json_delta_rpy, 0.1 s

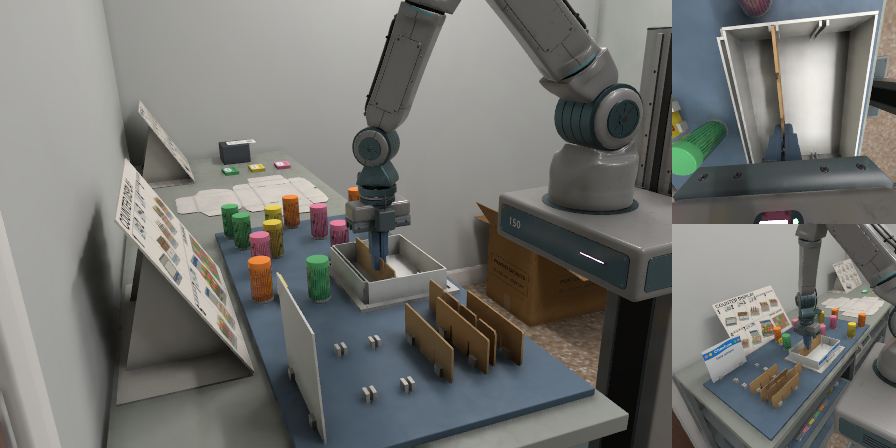R 445 -105 60, 1 0 -100, -100 2 -1, 2. Camera 827 777 467, -31 -90 -32, -94 34 -5

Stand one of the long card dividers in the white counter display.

{"arm": {"grip": 0.18}}
